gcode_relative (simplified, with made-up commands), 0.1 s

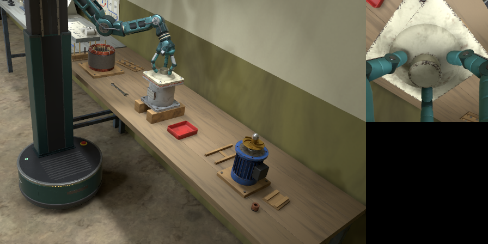R 496 372 256, 1 0 -100, -97 -24 -1, 63, tips 0 -40 152, 34 20 152, -34 20 152. Base. Camera 1871 -698 986, -64 58 -51, 61 78 13

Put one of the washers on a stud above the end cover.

G91 G1 X0.9 Y0.2 Z11.4 A0.0 B0.0 C0.0 S62.4
